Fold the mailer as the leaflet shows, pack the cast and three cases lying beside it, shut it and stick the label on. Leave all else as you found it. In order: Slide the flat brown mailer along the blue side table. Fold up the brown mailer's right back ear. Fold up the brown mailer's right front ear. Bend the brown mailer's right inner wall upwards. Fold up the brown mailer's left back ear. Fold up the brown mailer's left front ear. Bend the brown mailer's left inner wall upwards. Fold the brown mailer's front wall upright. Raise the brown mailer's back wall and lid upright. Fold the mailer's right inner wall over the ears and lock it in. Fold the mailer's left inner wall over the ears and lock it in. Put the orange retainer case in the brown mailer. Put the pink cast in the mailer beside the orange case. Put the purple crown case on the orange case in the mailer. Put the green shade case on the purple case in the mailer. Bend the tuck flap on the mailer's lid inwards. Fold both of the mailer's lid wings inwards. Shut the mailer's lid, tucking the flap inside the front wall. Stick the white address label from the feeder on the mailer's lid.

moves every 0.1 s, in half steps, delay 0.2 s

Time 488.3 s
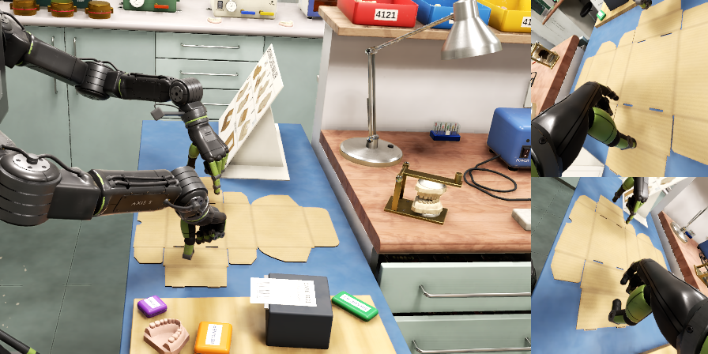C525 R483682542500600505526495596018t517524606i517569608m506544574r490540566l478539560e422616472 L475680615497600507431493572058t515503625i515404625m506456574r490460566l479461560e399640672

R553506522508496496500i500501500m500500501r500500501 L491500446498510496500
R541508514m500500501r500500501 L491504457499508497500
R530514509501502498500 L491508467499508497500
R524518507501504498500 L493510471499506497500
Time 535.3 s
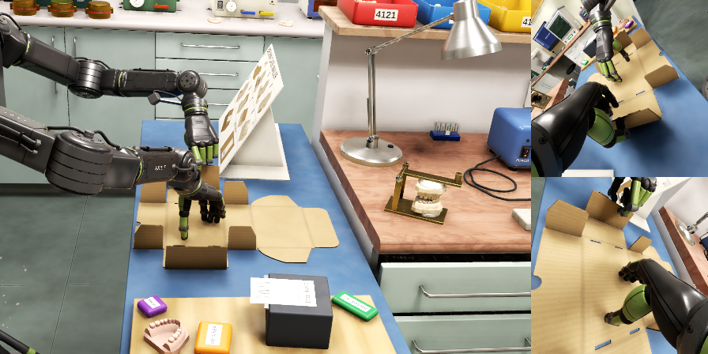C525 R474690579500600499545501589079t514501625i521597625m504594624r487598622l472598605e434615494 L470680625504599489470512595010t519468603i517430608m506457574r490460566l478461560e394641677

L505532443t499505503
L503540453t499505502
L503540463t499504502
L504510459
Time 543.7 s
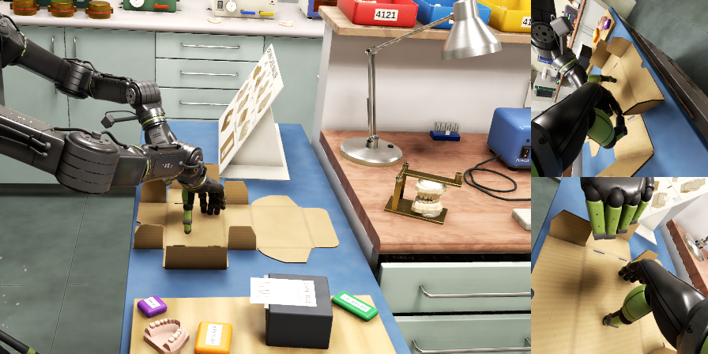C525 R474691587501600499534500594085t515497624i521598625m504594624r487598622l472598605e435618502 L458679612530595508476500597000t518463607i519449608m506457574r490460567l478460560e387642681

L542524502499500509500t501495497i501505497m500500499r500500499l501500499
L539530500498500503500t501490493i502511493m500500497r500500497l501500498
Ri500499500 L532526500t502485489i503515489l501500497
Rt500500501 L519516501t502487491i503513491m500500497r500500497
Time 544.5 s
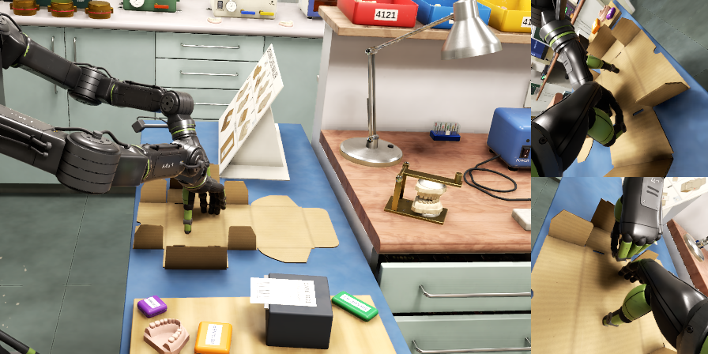C525 R474691588501600499534500594090t515496625i522597625m502605624r487598622l472598605e435618502 L469686611521598505476500597000t518460606i520450607m506456570r490460562l479460556e394643674

Rm503486502 Lr500499498l500499499
Rt500502501m503484502 Lr500498499
Rt499503501m502486501 Lm500500501r500498500
Ri498501500m502488501 Lr500499501l500500501
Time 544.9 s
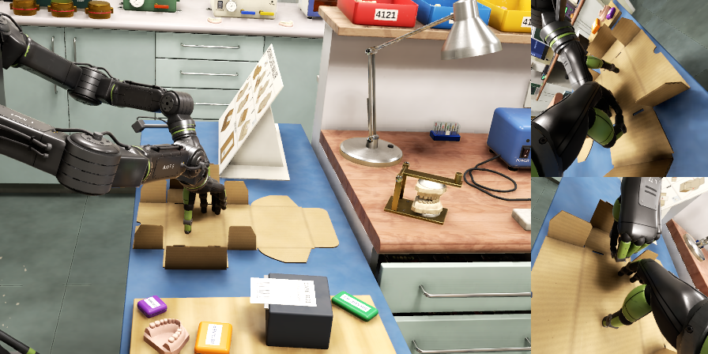C525 R475691588500600500534499594093t515495624i522596626m502609625r487598622l472598605e435619502 L469685611521598505476500597000t517461605i519449607m507456567r490460559l479460554e394643674

Ri498502499m501488500
Rt499504500i498503499m501488500 L502502501
R494538488m501489500
R496504485t500505500m501491501e507478507 L502504501
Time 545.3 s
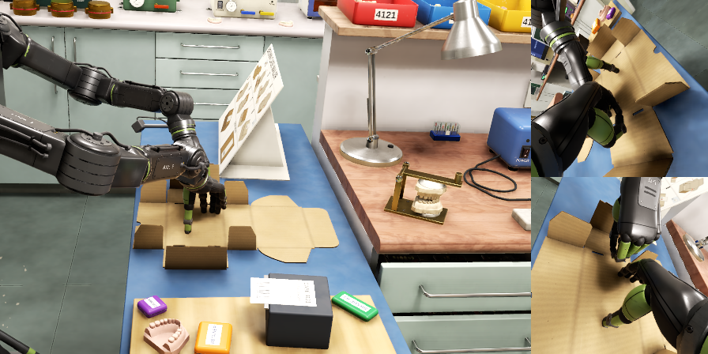C525 R474691588500600501534499594088t515494624i521595626m504599624r487598622l472598605e435619502 L469686611521598505476500597000t517461606i519449607m507456568r490458560l479460555e394643674

R495462479i499503500 L502504501
R492428466492508502500t500501501m500492502 L500502500
R486410454501514498500t500498500i501499500m499502501 Lt500498500
R479420446504518498500m499506500 L492496497
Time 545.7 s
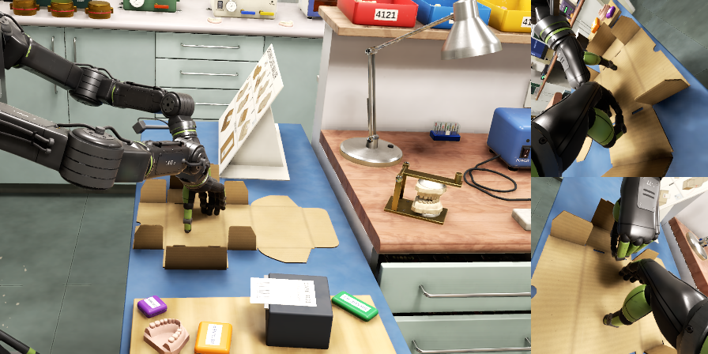C525 R474684584499600496536504593081t515499624i520599625m505591625r487598622l472598605e436612498 L470687612520598505476500597000t517461606i519449607m507456568r490458560l479460555e394643674

R475436451503522499500
R473464469499526502500 Li500502499
R473484486496532502500m500502500
R472496495494534501500
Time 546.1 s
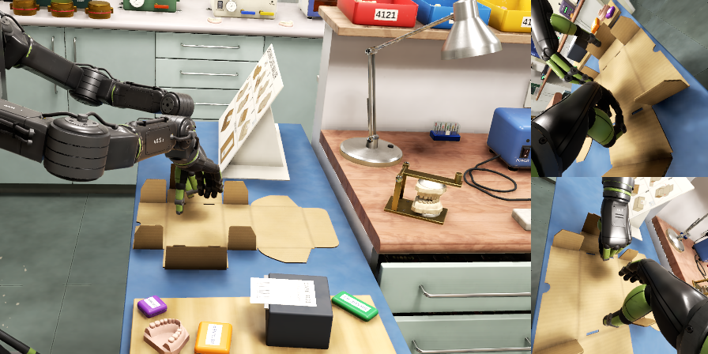C525 R470671575499600498548502588085t515497624i521597625m504596625r487598622l472598605e432604485 L469686612521598505476500597000t517460606i519448607m507456568r490458560l479460555e394643674

R471498497494534501500
R468498497494536501500e505498511
R468500497496536502500e507494515
R471504497496534502500e508500517
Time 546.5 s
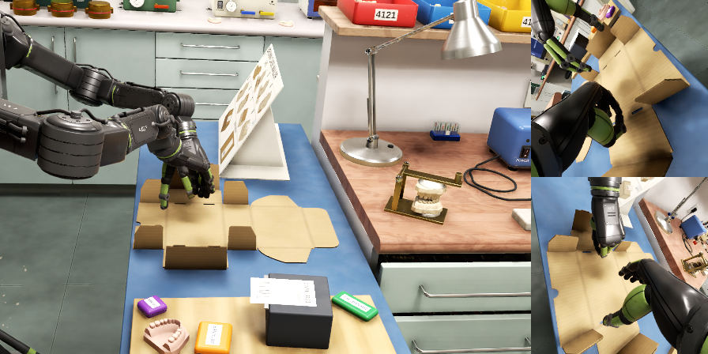C525 R465670574498600495568505573086t515497624i521597625m504597625r487598622l472598605e432603485 L470687612520598505476500597000t517460606i519449607m507456568r490458560l479460555e394643674

R475510497496532502500e506514516
R490538500496522502500e506526519
R506570502
R508560498
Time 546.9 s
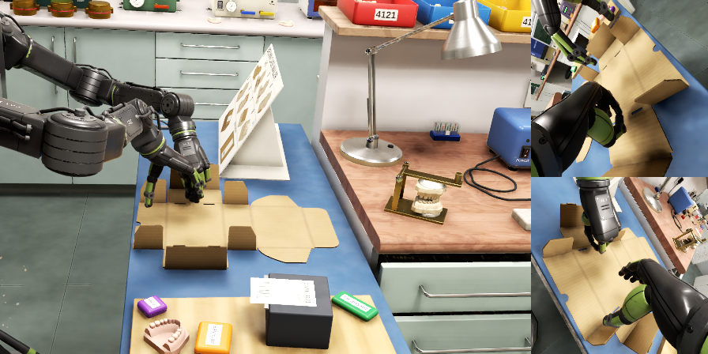C525 R459673573495600493584508553086t515497624i521598625m504597625r487598622l472598605e433605489 L470686612521598505476500597000t517460606i519449607m507456568r490458560l479460555e394643674

hold
hold
hold
R497498501
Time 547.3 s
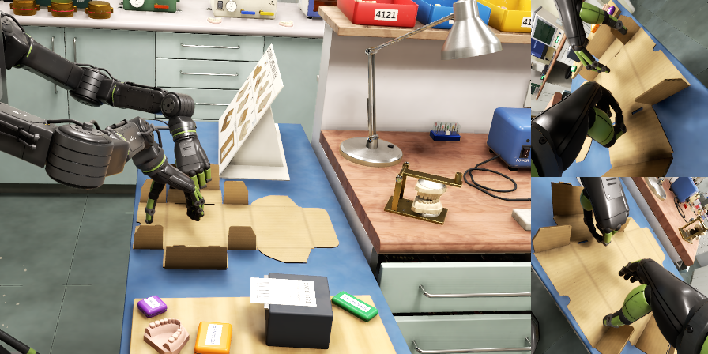C525 R461681573494600492584509553086t515497624i521598625m504597625r487598622l472598605e433610490 L470687612520598505476500597000t517460606i519449607m507456568r490458560l479460555e394643674

hold
L498498499
L495496497
R498498499
hold
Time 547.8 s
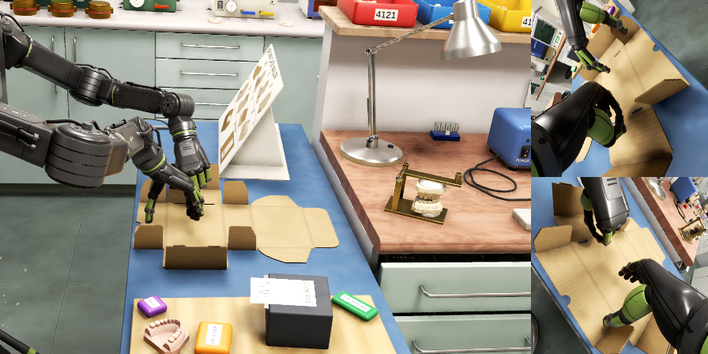C525 R460681573494600492584509553086t515497624i521598625m504597625r487598622l472598605e433610490 L469686611520598505476500597000t517460606i519449607m507456568r490458560l479460555e394643674

hold
R509514504
R519530508501502498500
R519536508
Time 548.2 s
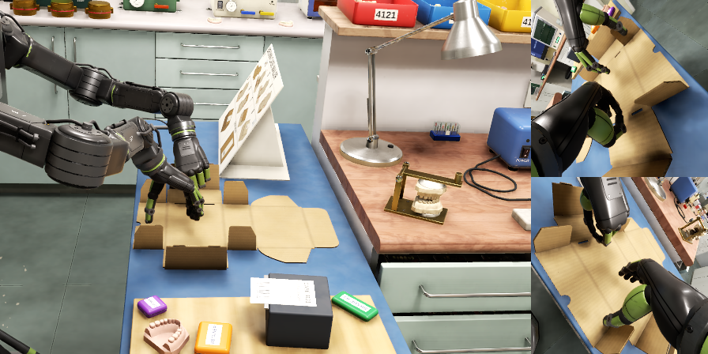C525 R461681573495600492584509553086t515497624i521598625m504597625r487598622l472598605e434610491 L469686611520598505476500597000t517460606i519449607m507456568r490458560l479460555e394643674

R514534507
R508530503
R502528501
R497532498
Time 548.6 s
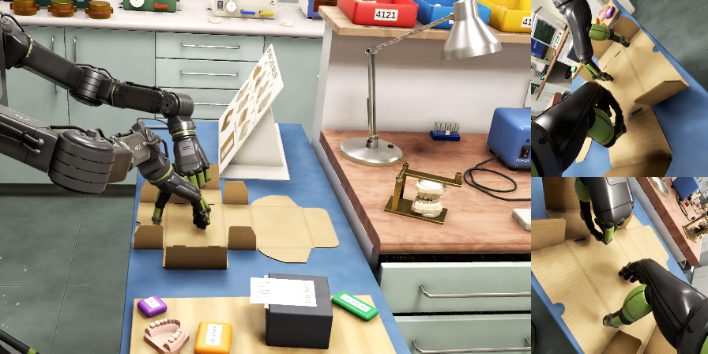C525 R465689575495600493585508552085t515497624i521598625m504596625r487598622l472598605e434615494 L469686611520598505476500597000t517460606i519449607m507456568r490458560l479460555e394643674

R495540497
R495540497497500508500m501505501e502510511
Ri501502500
Ri502503500m502506501
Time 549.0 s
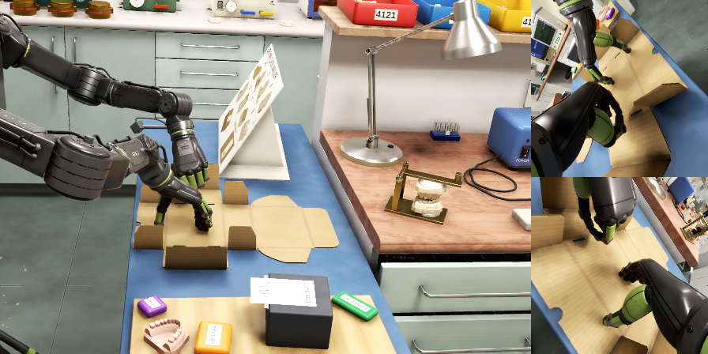C525 R465690576500600496585503552083t515497624i520595625m503594625r487598622l472598605e433617493 L468686611521598505476500597000t517460606i519449607m507456568r490458560l479460555e394643674

Ri502504500m502506501
Ri502505500m502506501
R492538494i503506499 Lt500504501i500495501m500500502r500501502l500501501
Ri503507499m501505501 Lt498514502i498483502m500501503r500502503l500500502
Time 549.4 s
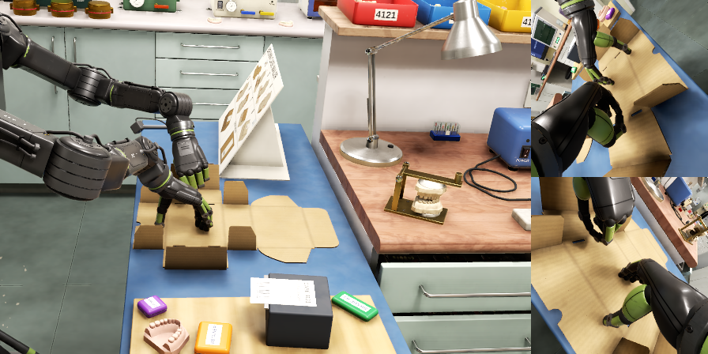C525 R466690576500600497585501552084t515497624i520594626m504596625r487598622l472598605e433617493 L469686611521598505476500597000t517460606i519449607m507456568r490458560l479460555e394643674

Lt498522501i497477501m500502504r500502504l500500503
Ri503507499 Lt498518501i497479500m500500505
Ri503508499 Lt500511501r500500502
Lt500504499i499496499r500499502l501501502
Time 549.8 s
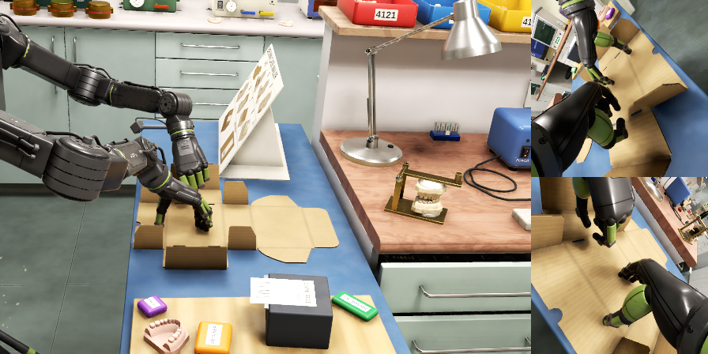C525 R466690576501600497585501552085t515497624i520595626m504598625r487598622l472598605e433617493 L468686611521598505476500597022t515479608i517427609m507458572r491461564l478460557e394643674

Ri504509498
R495538497 Lt500501499l500501501
Rm500503502 Ll500500501
hold
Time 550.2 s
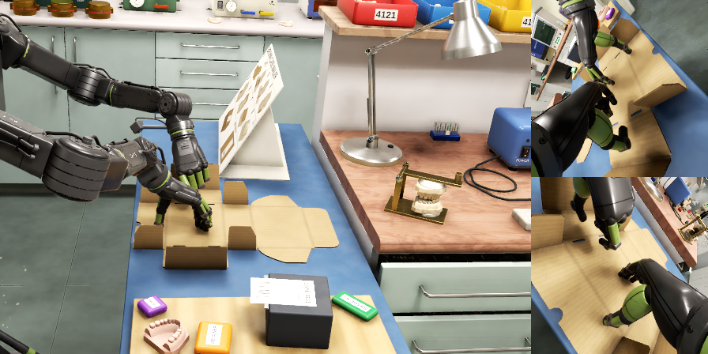C525 R466691576501600497585501552088t515496624i523602625m504597623r487598622l472598605e433617493 L469686611521598505476500597028t515483607i516423608m507457574r491460566l479461559e394644674

Ri499499500m501505504
Ri498498500m501506504 L500494500
Ri498497501 L502464501
Ri498496501m501507504 L504432501
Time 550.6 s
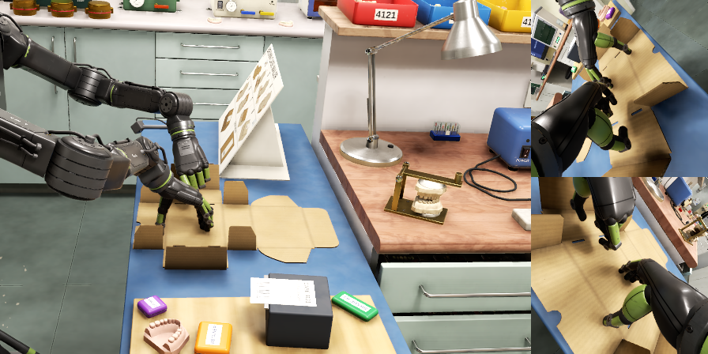C525 R466690576501600496585501552088t515496624i523603624m504596623r487598622l472598605e433617493 L469686611521598505476500597029t515484607i516423608m507457574r491460566l479461560e394643674

Ri499496501 L512418503501500503500
Rm501508504 L518420505
L533424508499500504500
L539430510498500506500
